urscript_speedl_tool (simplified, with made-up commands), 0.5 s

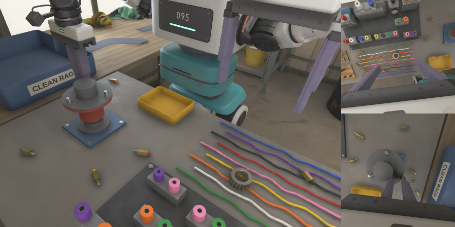R -250 344 587, 0 100 0, -79 0 61, 24. L 157 208 338, 0 100 0, -77 0 63, 128. Base. Camera 1326, 1 62 79, 100 -2 0

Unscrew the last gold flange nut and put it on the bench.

right: speedl(in_tool([0.000, -0.001, 0.001, 0.00, 0.00, 0.01]), a=5)
right: rq_move(255)
left: speedl(in_tool([0.000, 0.000, 0.000, 0.00, 0.00, 0.00]), a=5)
left: rq_move(0)
set_base([0.000, 0.000, 0.000])
